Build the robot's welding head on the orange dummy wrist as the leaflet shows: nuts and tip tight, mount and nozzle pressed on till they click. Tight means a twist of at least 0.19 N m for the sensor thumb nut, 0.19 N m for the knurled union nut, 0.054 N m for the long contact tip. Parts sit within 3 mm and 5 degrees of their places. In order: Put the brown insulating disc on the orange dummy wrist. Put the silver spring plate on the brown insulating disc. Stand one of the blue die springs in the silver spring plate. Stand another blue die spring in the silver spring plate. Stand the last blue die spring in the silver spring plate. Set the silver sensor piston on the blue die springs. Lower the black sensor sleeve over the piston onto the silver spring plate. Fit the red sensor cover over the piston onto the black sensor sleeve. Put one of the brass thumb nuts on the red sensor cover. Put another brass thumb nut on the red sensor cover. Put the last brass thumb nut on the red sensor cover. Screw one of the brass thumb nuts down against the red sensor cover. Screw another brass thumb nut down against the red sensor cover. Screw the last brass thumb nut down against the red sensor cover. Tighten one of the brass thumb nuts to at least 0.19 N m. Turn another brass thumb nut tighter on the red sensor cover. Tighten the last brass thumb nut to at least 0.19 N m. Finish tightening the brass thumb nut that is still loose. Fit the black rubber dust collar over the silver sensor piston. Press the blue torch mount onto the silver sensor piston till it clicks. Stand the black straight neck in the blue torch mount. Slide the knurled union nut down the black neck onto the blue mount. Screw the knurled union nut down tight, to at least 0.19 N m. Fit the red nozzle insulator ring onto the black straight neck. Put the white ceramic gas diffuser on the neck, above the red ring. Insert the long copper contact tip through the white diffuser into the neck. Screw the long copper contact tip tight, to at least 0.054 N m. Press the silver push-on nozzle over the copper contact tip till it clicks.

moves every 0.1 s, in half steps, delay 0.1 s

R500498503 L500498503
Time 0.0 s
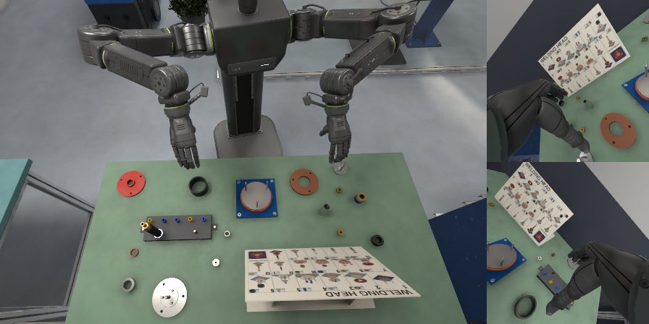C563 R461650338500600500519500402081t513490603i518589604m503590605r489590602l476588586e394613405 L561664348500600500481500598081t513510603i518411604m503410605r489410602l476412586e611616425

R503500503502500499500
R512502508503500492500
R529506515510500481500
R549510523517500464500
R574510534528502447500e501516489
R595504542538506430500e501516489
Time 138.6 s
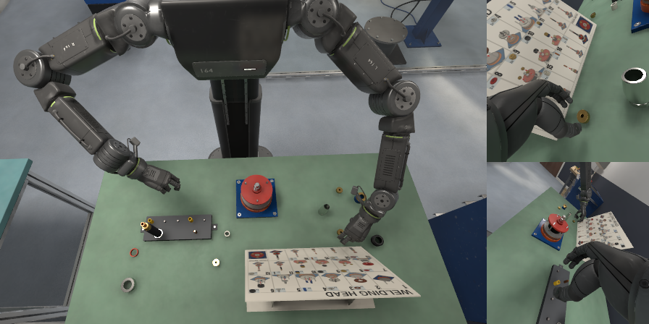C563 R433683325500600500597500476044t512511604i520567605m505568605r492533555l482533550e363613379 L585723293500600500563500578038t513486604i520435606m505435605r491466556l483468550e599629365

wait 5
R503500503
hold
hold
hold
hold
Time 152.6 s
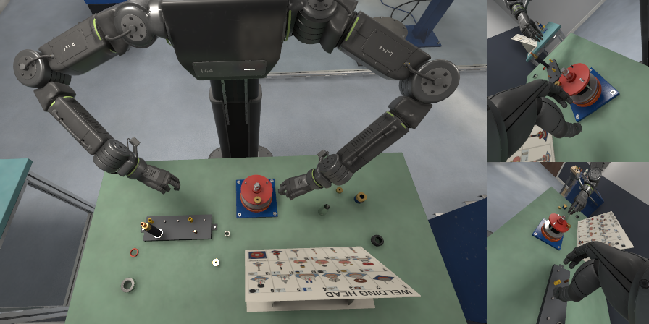C563 R433683325500600500597500476044t512511604i520567605m505568605r492533555l482533550e363613379 L540700325500600501600500508038t512486605i519436606m505435605r492466556l482467550e606607360

L651538536e528498569
L651538536497504500500
L651538536499504498500
L649542535499506498500
L637550533
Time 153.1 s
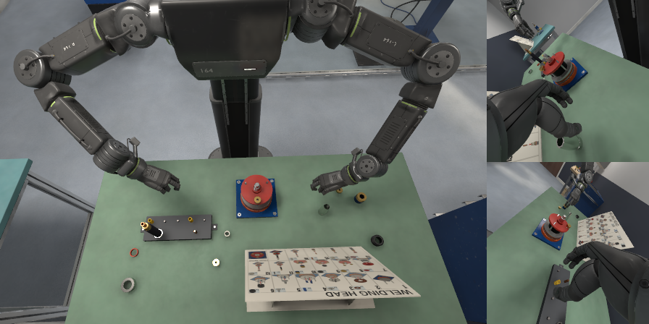C563 R433683325500600500597500476044t512511604i520567605m505568605r492533555l482533550e363614379 L570708332500600500600500505038t512486605i519436606m505435605r492466556l482467550e612608374

L617558528
L578566520499502498500
L543564510499502498500
L515548505
hold
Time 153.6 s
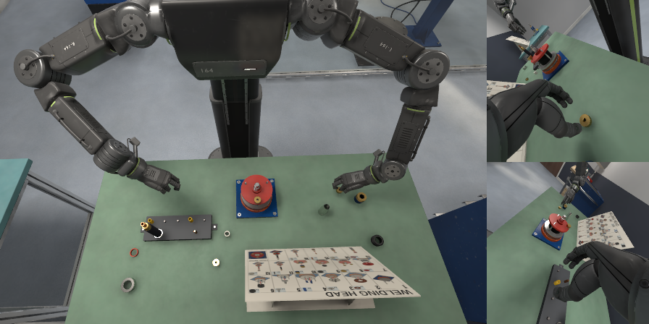C563 R433683325500600500597500476044t512511604i520567605m505568605r492533555l482533550e363614379 L591719336499600500600501503038t512486605i519436606m505435605r492466556l482467550e610615375

L500510503
hold
hold
hold
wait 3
L500500500
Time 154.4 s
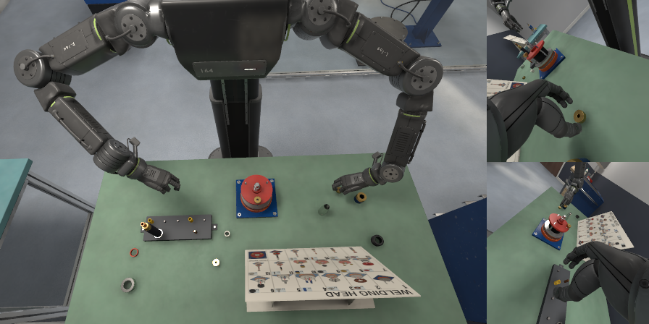C563 R433683325500600500597500476044t512511604i520567605m505568605r492533555l482533550e363614379 L591723336500600500600500503038t512486605i519436606m505435605r492466556l482467550e609617374

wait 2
L498498501
hold
L498498501
L498502501
L496516501
L494532502e485534497
L494540502e479544497
L497540503e479542497
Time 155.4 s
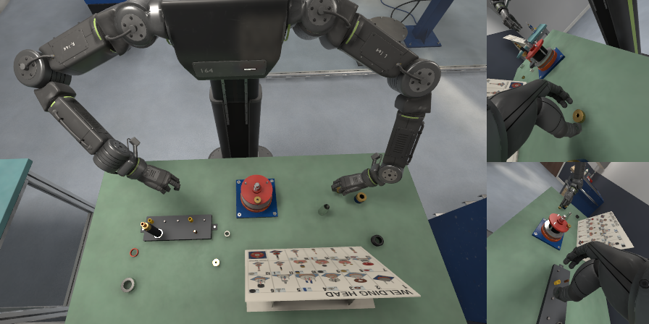C563 R433683325500600500597500476044t512511604i520567605m505568605r492533555l482533550e363614379 L591725336500600500600500502038t512486605i519436606m505435605r492466556l482467550e608619373

L497528503e485530497
hold
hold
L500500503t500497500i500504500m500502500
Lt500494500i500506500m500505500
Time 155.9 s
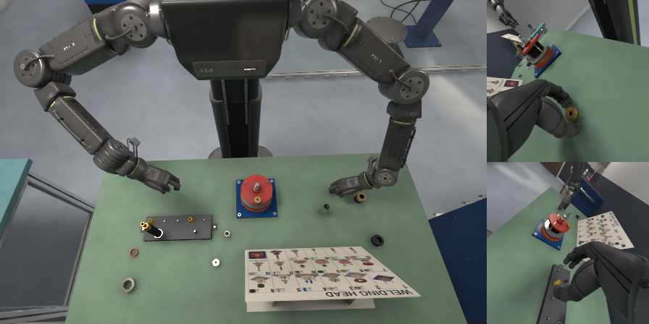C563 R433683325500600500597500476044t512511604i520567605m505568605r492533555l482533550e363614379 L590730336500600500600500503038t512486605i519436606m505435605r492466556l482467550e605625373

Li500506500
Lt500495500i500507500m500505500
Lt500495500i500507500m500505500
Lt500495499i500507499m500505500
Lt500500499m501505500
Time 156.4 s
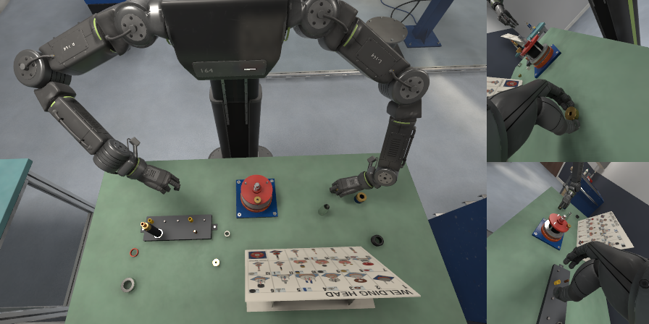C563 R433683325500600500597500476044t512511604i520567605m505568605r492533555l482533550e363614379 L590730337500600500600500503023t513479605i520445606m505442605r492466556l482467550e605625373

Li500501499m501505500
Lm500505500
Lt501500500m500505500
Lt500494499i500503499m500501499
Lt500489498i499505499m500502498r500500497l500500498
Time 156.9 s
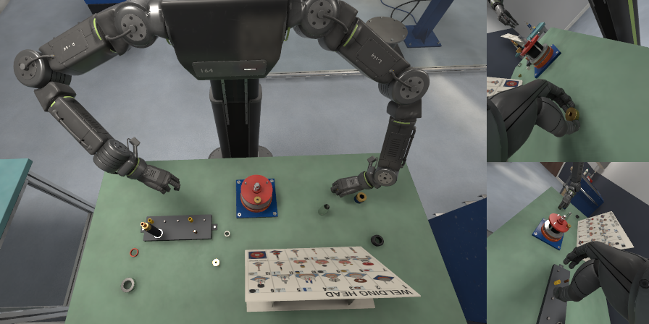C563 R433683325500600500597500476044t512511604i520567605m505568605r492533555l482533550e363614379 L590730337500600500600500503021t513481604i520447605m505448606r492466556l482467550e605625373

Lt500492499i500503500m500501499
Lm500503499
Lt501492499i499505499r500500498l501500498
Lt501491498m499505498r500500498
Lt501490498i499505498r500500498l501500498
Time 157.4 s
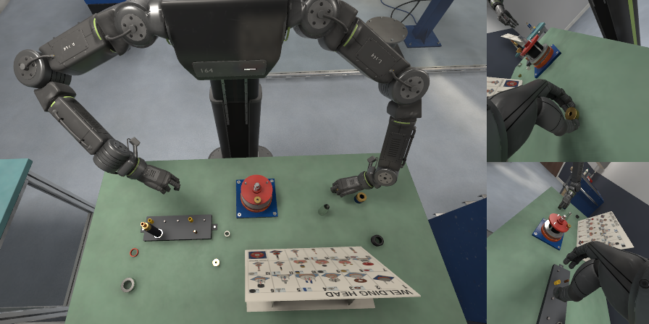C563 R433683325500600500597500476044t512511604i520567605m505568605r492533555l482533550e363614379 L590730337500600500600500503019t512479604i520448606m506447605r492466553l482467547e605625373

Lt501488497i499507498m499507498r500500498l500500498
Lr500500498
L498496501i499507498m500506498r500500498l500500498
L500482500t501487497r500499498l500499499
L500464500i499507498l500499499e517476517
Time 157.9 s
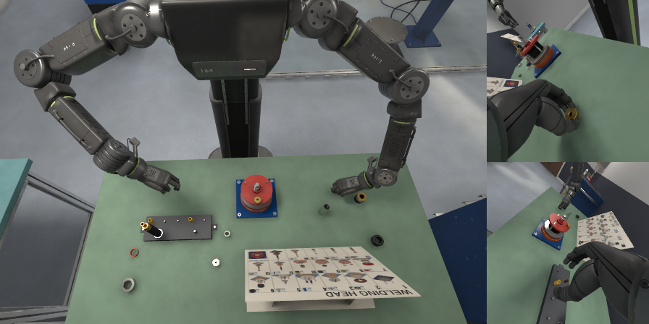C563 R433683325500600500597500476044t512511604i520567605m505568605r492533555l482533550e363614379 L590730337500600500600500503018t512479604i520449605m505448605r492466550l482467545e605625373

L498442501
L489428502500502500500t501486497r500499499l500499499
L453424501500508500500m500506497
L411426501501516502500t501484496i499508497m500507497
L374432498501522502500r499499499
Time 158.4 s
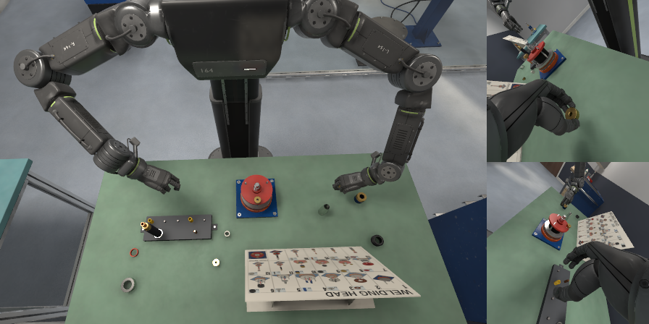C563 R433683325500600500597500476044t512511604i520567605m505568605r492533555l482533550e363614379 L588720336501600500600499501018t512479605i520449605m505448605r492465548l482465543e610617378

L356436498501524502500
L347438497500526500500
L343440499498526501500e490496461
L343442499498526501500
L343442499500526503500
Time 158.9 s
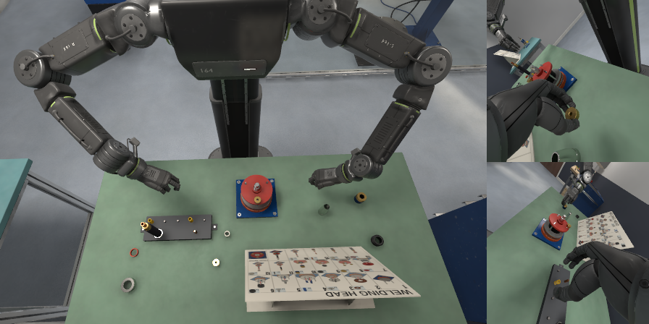C563 R433684325500600500597500476044t512511604i520567605m505568605r492533555l482533550e363614379 L561708336501600500599499485017t512479605i521449605m505448605r491464547l482465543e611612375

L343442499501526502500
L343442499501526502500
L346450499500526500500e444526411
L355464501498524501500e434528409
L395498501498518501500
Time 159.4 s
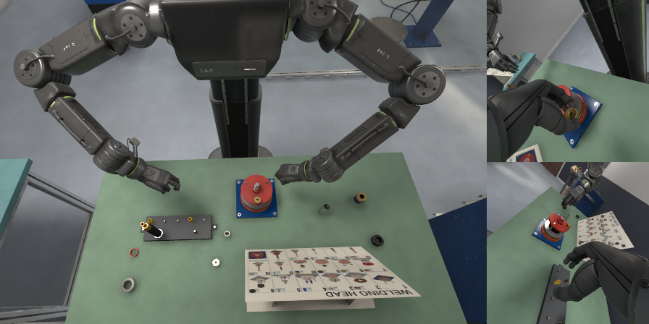C563 R433684325500600500597500476044t512511604i520567605m505568605r492533555l482533550e363613379 L530697335501600500595500468017t512479605i521449605m505448605r491464547l482465543e604616361

L439528503
L476534503
hold
hold
L500502503
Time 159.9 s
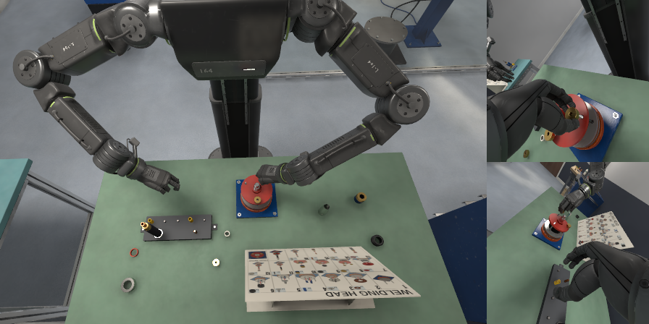C563 R433684325500600500597500476044t512511604i520567605m505568605r492533555l482533550e363613379 L517699335500600500592500460017t512479605i521449605m505448605r491464547l482465543e596621353

hold
hold
L498508504500502500500
L497516505
L497522505
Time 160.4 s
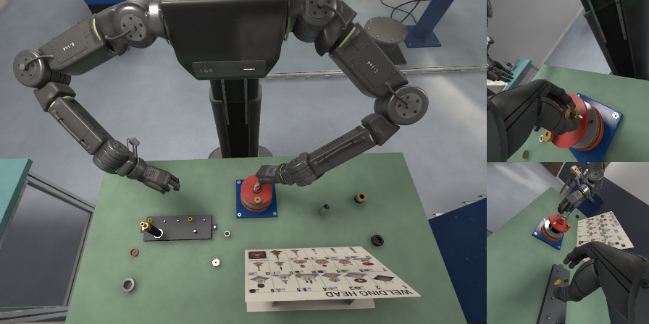C563 R433684325500600500597500476044t512511604i520567605m505568605r492533555l482533550e363613379 L516700336500600500592500460017t512479605i521449605m505448605r491464547l482465543e596622352

L500522503500502500500
L501518502500506500500i498509497
L501512502500512500500
L501506502500520500500
L500502500500528500500
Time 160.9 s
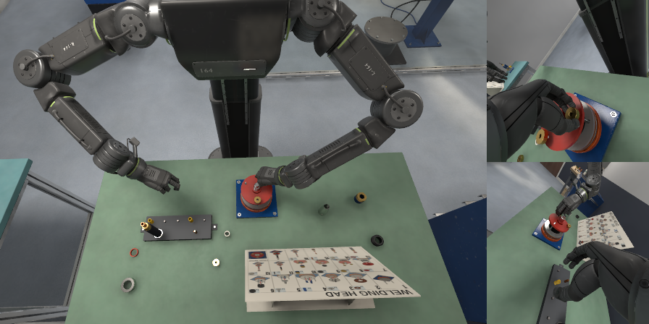C563 R433683325500600500597500476044t512511604i520567605m505568605r492533555l482533550e363613379 L516704336500600500590500456017t512479605i521449605m505448605r491464547l482465543e594624352

L500502500500532500500
L500500500500534500500
L501500502500534500500
L501500502500534500500
L501500502500534500500
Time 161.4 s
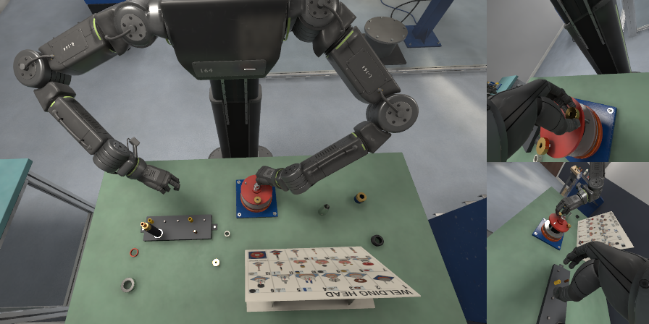C563 R433684325500600500597500476044t512511604i520567605m505568605r492533555l482533550e363613379 L516704336500600500578500438017t513479605i521449605m505449605r491464547l482465543e591625349

L501500502500534500500
L501500502500534500500t499484495m500505498
L501500502500534500500
L501500502500534500500e475496474
L501500502499534498500
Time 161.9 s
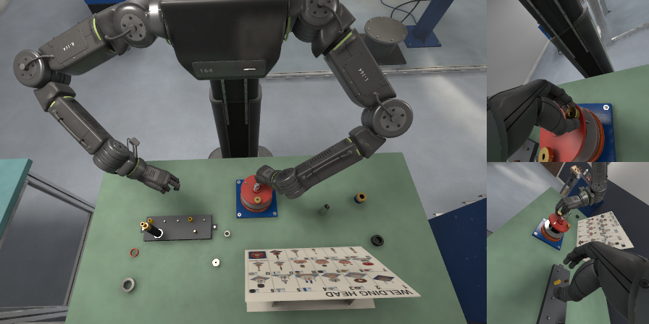C563 R433684325500600500597500476044t512511604i520567605m505568605r492533555l482533550e363613379 L516704336500600500562500422017t513479604i521449605m505448605r491464547l482465543e587626345

L501500502499534498500
L500500500500534500500
L500500500500532500500
L501500502500530500500
hold
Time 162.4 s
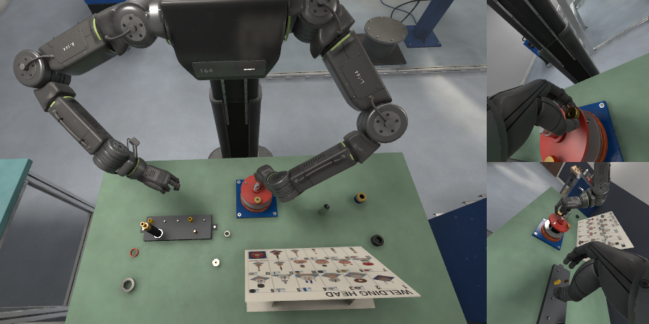C563 R433683325500600500597500476044t512511604i520567605m505568605r492533555l482533550e363613379 L517704336500600500543500410017t513478604i521449605m505448605r491464547l482465543e582625341

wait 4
Lt500492498i499505498m500503499
Lt501500500i500500501m500501500
Lt500501500i500499500m500499500
Lt500501500i500499500m500498500
L500500500500502500500t499502500i500498500m500498500
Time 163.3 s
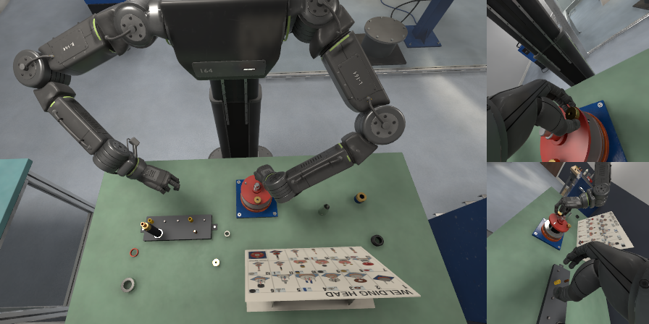C563 R433684325500600500597500476044t512511604i520567605m505568605r492533555l482533550e363613379 L517704336500600500536500407021t513480604i521447606m505447605r491464547l482465543e581625340

Lt499503500i500497500m500497500
L500500503t500507500i500489499m500491500r500502502l500500502
Lt500505500i499490499r501502503l500501503
Lt500502500i499493500r500501505l500502505
hold
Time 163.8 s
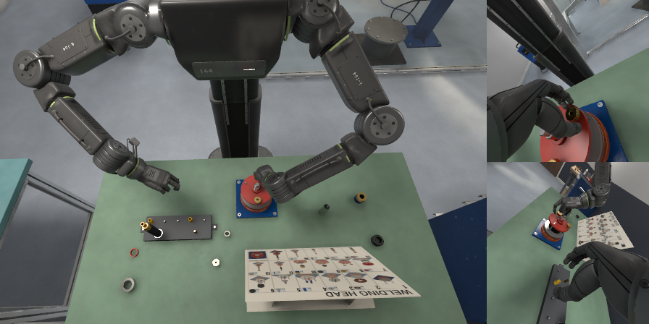C563 R433684325500600500597500476044t512511604i520567605m505568605r492533555l482533550e363613379 L516704336500600500536500407036t513486604i520437605m505438605r492466550l482466545e580625340

Lr500500502l500500503
Lr500500502l501500501
Ll501500501
Lr500500502l501500501
Ll500500501
Ll500500501
Lr500500501
hold
hold
L503500503
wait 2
R514508485500508500500t500502500i499499500 L501476502
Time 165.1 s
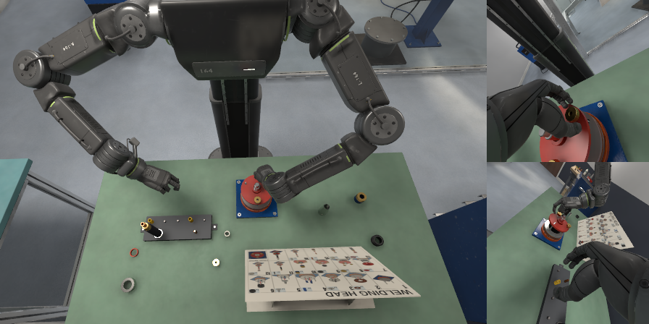C563 R433684325500600500597500476044t512511604i520567605m505568605r492533555l482533550e363613379 L517704336500600500536500407037t513485604i520436606m505437605r491466555l482467550e581625340

R527520464500518500500t501507500i499496500m500497500r500500499 L503452500500498500500m500499500
R546534437500532500500t500502500i500498500m500498500r500501500 L507428499500488500500
R559546415498542501500t500504500i500498500m500498500 L513420497500476500500
R571552399498550501500t500499500m500499500r500500501 L524434495500452500500
R579556392498554501500 L533456492500432500500e570466548
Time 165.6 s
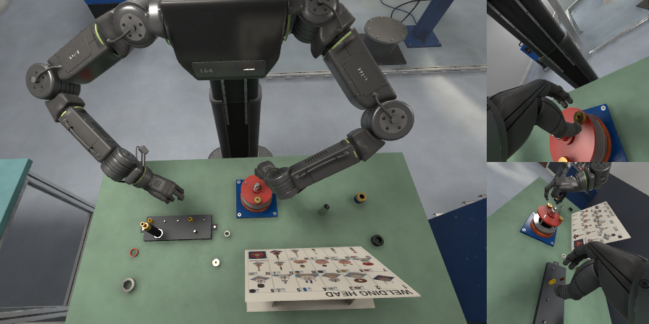C563 R438688317500600501593500463038t513515604i520565605m505566605r492534555l482533550e368623375 L517695336500600500541500409037t513485604i520436606m505436605r491466555l482467550e585621341

R580558388498558501500 L542474490500416500500e574470561
R582558387497558500500 L543482489500410500500
R581560385497558500500 L543486489500408500500
R581560385496558501500 L543486489501408502500
R579560387497558503500 L543486489500408500500
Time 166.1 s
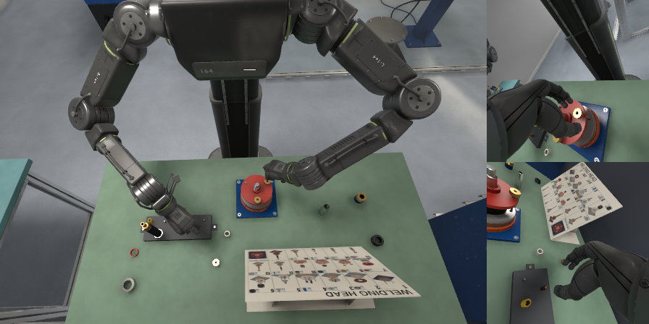C563 R453700294500600501573501432038t513514604i520564605m505565605r492534556l482533550e387642363 L524689334501600500581499442037t513485604i520436606m505436605r491466555l482467550e599615352

R579562389497558503500 L543486489498408501500
R572568400497552500500 L543486489498408501500
R561576418497544500500 L543486489498408501500
R541574446496530501500 L542486487498406501500
R520568475 L541486489498406501500
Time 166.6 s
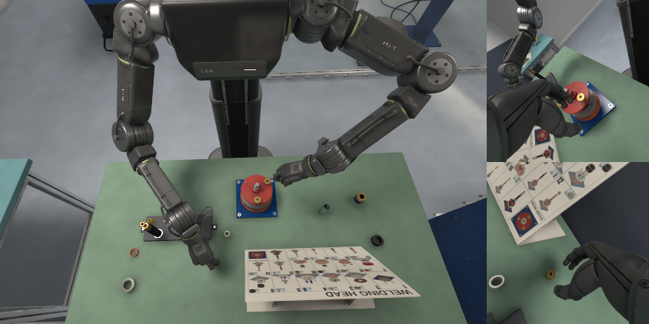C563 R468714273501600501543501410038t513514604i520564605m505565605r492534556l482533550e415652353 L533687331501600500600499502037t513485604i520436606m505436605r491466555l482467550e610609368

R506548492 L539486490498408501500
R500526500 L536486490498412501500
L530486492498424501500
R498502501500500500500 L525488492498440501500
L515492495498460501500
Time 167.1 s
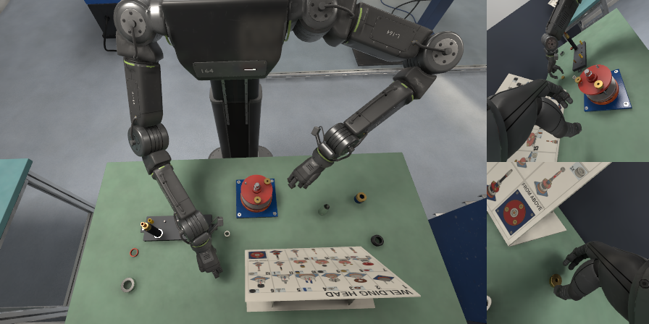C563 R470723269500600500537500407038t513514604i520564605m505565605r492534556l482533550e424653351 L542684328501600500581499559037t513485604i520436606m505436605r491466555l482467550e614606379

hold
hold
hold
hold
hold
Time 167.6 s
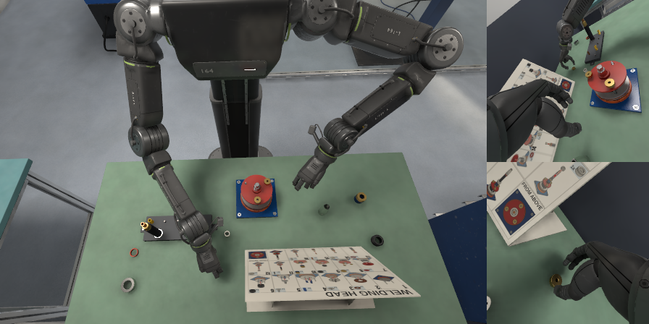C563 R471723269500600500537500407038t513514604i520564605m505565605r492534556l482533550e424653350 L544683327500600500569500572037t513485604i520436606m505436605r491466555l482467550e615605382

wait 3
L496500501
hold
hold
L497498503
hold
hold
R494516502
R493532504
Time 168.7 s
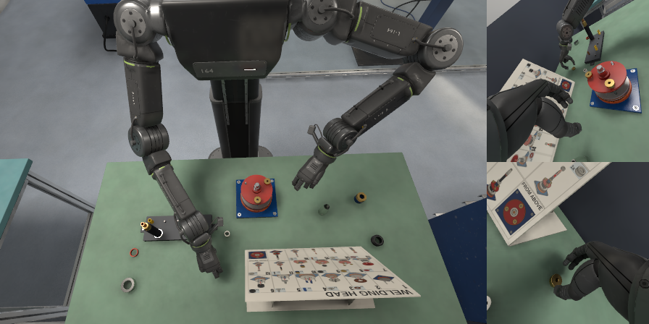C563 R470723269500600500537500407038t513514604i520564605m505565605r492534556l482533550e424653350 L543683327500600500569500572037t513485604i520436606m505436605r491466555l482467550e615605382

R493540504
R495538504
R497526503
hold
hold
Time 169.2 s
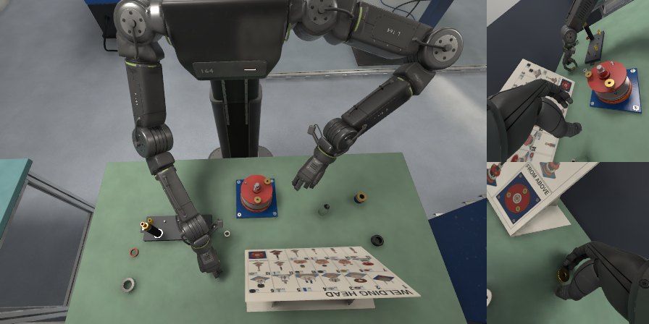C563 R470730270500600500537500407038t513514604i520564605m505565605r492534556l482533550e428653350 L543683327500600500569500572037t513485604i520436606m505436605r491466555l482467550e615605382

Rt500503500i500497500m500497500
Rt500505500i500495500m500495500
Ri500495500
Rt500504500i500494500m500495500
Rt500504500i500494500m500495500
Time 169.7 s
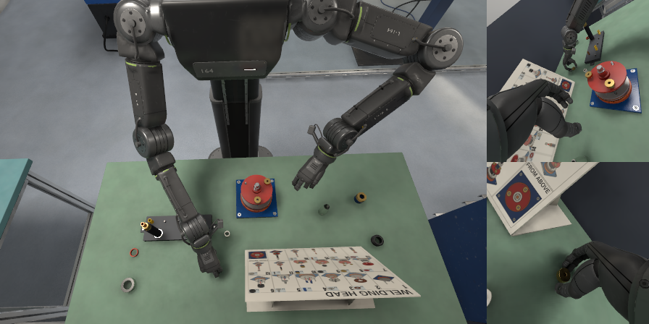C563 R470730269500600500537500407029t513518604i520559605m505561605r492534556l482533550e428653349 L543683327500600500569500572037t513485604i520436606m505436605r491466555l482467550e615605382

Rt500504500i500494500m501495500
Rt500504500i500494500m501495500
Rt500504500i500498500m500495500
Rt500499500i500500499m500495500
Rt500503499i500496499m500499499
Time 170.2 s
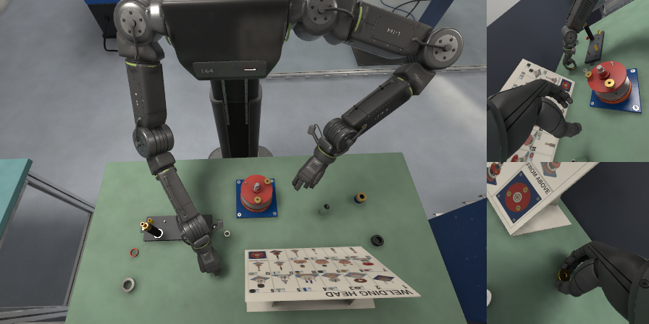C563 R470730269500600500537500407020t513521605i520554606m505554606r492534556l482533550e428653349 L543683327500600500569500572037t513485604i520436606m505436605r491466555l482467550e615605382

Rt500509498i499493499m500498499r500500499l500500499
Rt501514497i499493499m500497498r500500497l501500498
hold
Ri499493498m499495498l501500498
Ri499492497r500500498l500500498
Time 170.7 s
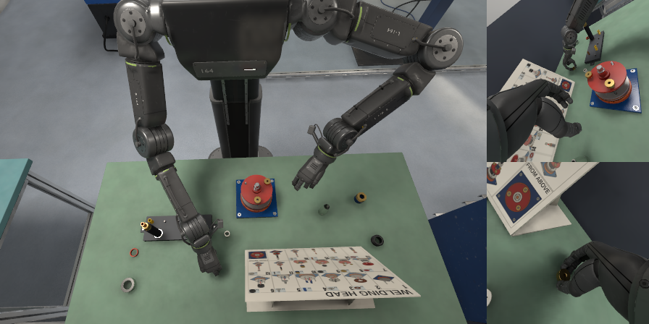C563 R470730270500600500537500407018t512522605i520553606m506553605r492534553l483533548e428653349 L543683327500600500569500572037t513485604i520436606m505436605r491466555l482467550e615605382

Rr500500498l500500498
hold
Rt502513497r500500498l500500498
Rr500500498
R498496501t502514496i498492498r500500498l500501498
R498480501m500495498r500501498
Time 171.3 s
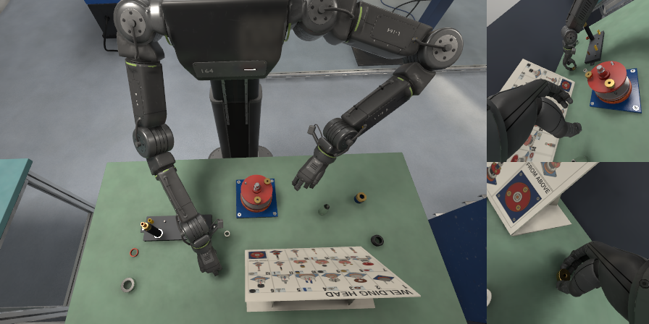C563 R470730269500600500537500407018t512522605i521552605m505553605r492533550l482533545e428653349 L543683327500600500569500572037t513485604i520436606m505436605r491466555l482467550e615605382

R498462501
R498440504i498491497l500501499
R502428511499492498500r500501499
R509430532500468500500t502515496i498490497m500494498
R519438552500442500500t502516496
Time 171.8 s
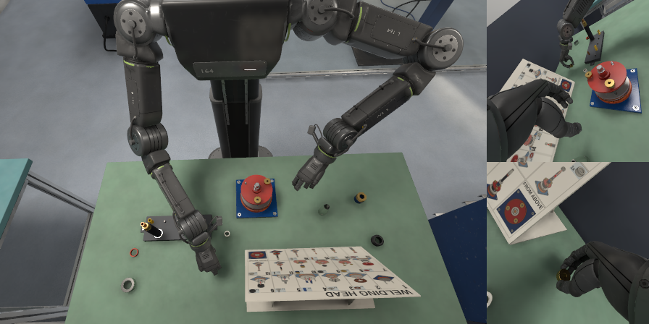C563 R470721270500600500539500408018t513522605i520552606m505553605r492535548l482535543e424654351 L543683327500600500569500572037t513485604i520436606m505436605r491466555l482467550e615605382

R527450571500422500500r499501499
R530458580502410499500
R531462584502406499500t502516495
R532466586502404499500
R532466586502404499500
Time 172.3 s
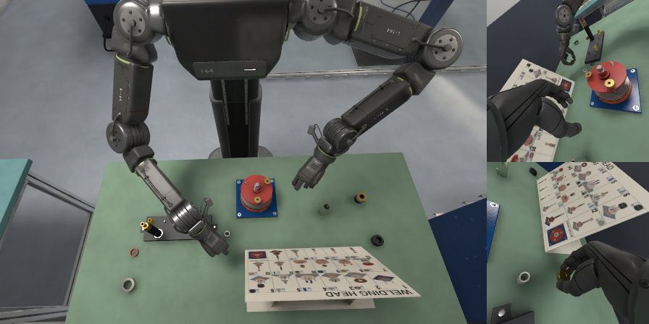C563 R476712284499600499580500441017t513523605i520553606m505553605r491536547l482535543e411650351 L543683327500600500569500572037t513485604i520436606m505436605r491466555l482467550e615605382

R532466586502404499500
R532464586503404497500
R534464585503402497500e505476469
R534464585502402499500
R532464583502402499500i498489496r500501500
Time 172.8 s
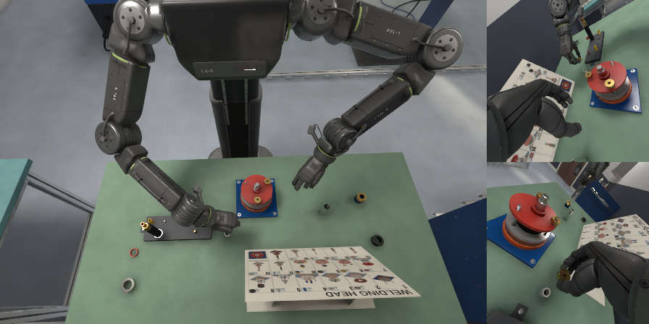C563 R482706300499600499600501502017t513523604i520553606m505553605r491536547l482535543e407645347 L543683327500600500569500572037t513485604i520436606m505436605r491466555l482467550e615606382

R532464583502404499500
R534464585502404499500e537476460
R534464585502404499500e541460446
R534464585503404500500e547446435
R531466584501404502500e555436429
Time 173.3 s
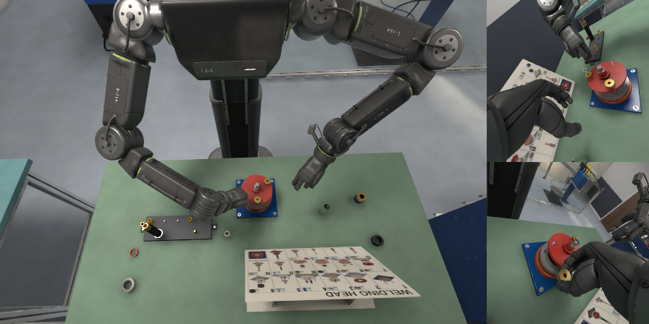C563 R489699317500600499578501562017t513523604i520552606m505553605r491536547l482535543e411640340 L543683327500600500569500572037t513485604i520436606m505436605r491466555l482467550e615605381

R529466583501404502500e566430430
R529472583501406502500e577428433
R527484577501412502500e588430443
R517514557501434502500e578454462
R509538532e558484484
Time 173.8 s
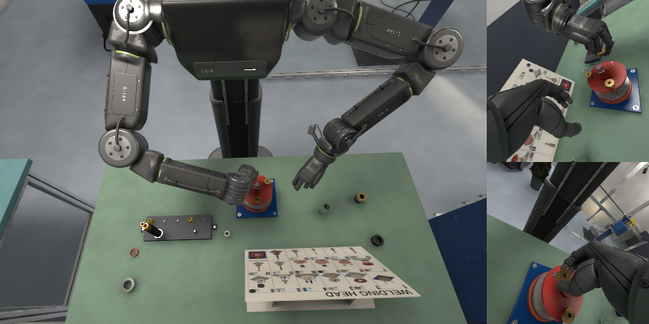C563 R496694332500600499527501596017t513523604i520552606m505553605r491536547l482535543e423627327 L543683327500600500569500572037t513485604i520436606m505436605r491466555l482467550e615605381

R502540514e536502498
hold
R497510503
hold
hold
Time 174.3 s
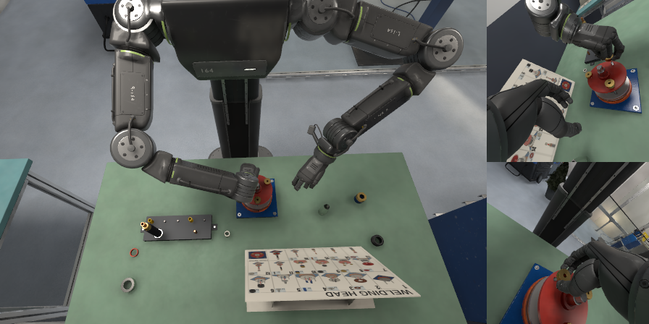C563 R497699335500600500515500599017t513523604i520552606m505553605r491536547l482535543e431626325 L543683327500600500569500572037t513485604i520436606m505436605r491466555l482467550e614605381

Rt501515496
R500500503
R498508504500498497500
R500516506
R500522506500498497500
R500522506
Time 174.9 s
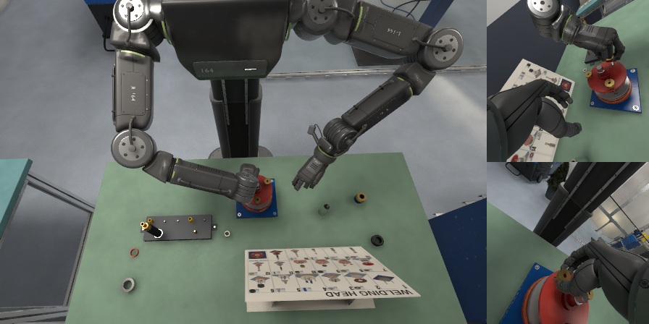C563 R497701335501600500515500599017t512522605i519552606m505553605r491536547l482535543e431626326 L543683327500600500569500572037t513485604i520436606m505436605r491466555l482467550e615605381

R500518503499506498500
R500512503499512498500
R498506501499520498500
R500502503500526500500
R500502503500532500500
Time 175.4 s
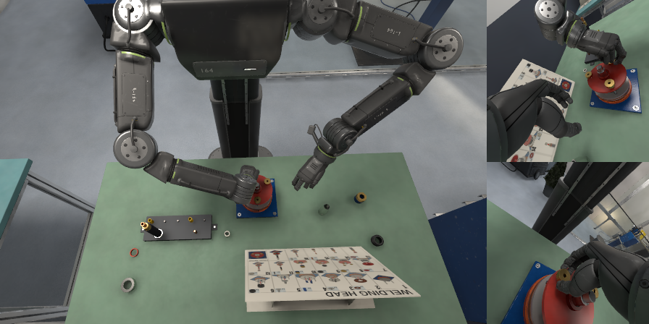C563 R497704335501600499519500598017t512522605i520552606m505552605r491536547l482535543e430628327 L543683327500600500569500572037t513485604i520436606m505436605r491466555l482467550e614605381

R501502502500534500500
R501502502500534500500
R498500501499534498500m500496499e473500502
R498500501499534498500
R498500501500534500500
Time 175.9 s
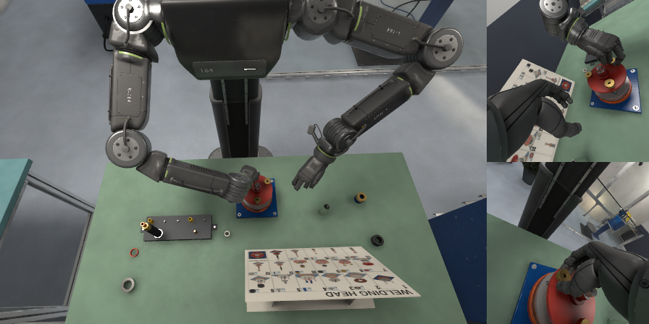C563 R497704336501600499540501591017t512522605i520552606m505552605r491536547l482535543e425629328 L543683327500600500569500572037t513485604i520436606m505436605r491466555l482467550e615605381

R501500502500534500500
R500502500500536500500
R501500502499536498500
R498500501500536497500
R501500502500534500500
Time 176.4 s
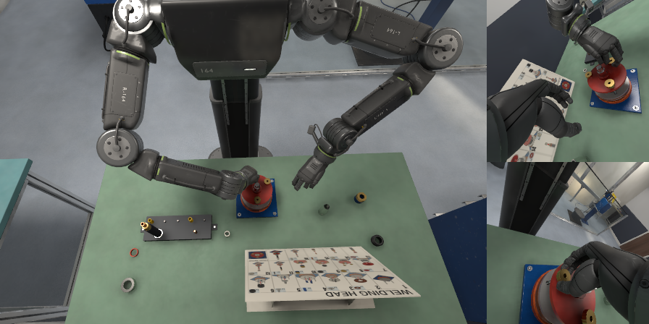C563 R497704335500600499561501579018t512522605i520552606m505552605r491536547l482535543e420629329 L543683327500600500569500572037t513485604i520436606m505436605r491466555l482467550e615605381

R500502500500534500500e480498504
R501502502500532500500
R500500503500530500500
hold
R498500501500512500500t503516495
